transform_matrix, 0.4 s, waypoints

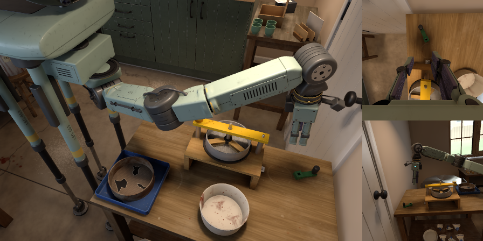R 893 -20 1010, 18 11 -98, 2 -99 -11, 42. Base. Camera 730 -580 1541, -24 66 -71, 94 33 -1
matrix: 0.984 0.015 0.179 0.893 -0.004 -0.994 0.107 -0.020 0.180 -0.106 -0.978 1.010; gripper: 0.042
base: 0.000 0.000 0.000

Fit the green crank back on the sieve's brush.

matrix: 0.924 0.294 0.243 0.944 0.271 -0.954 0.125 -0.019 0.269 -0.049 -0.962 0.947
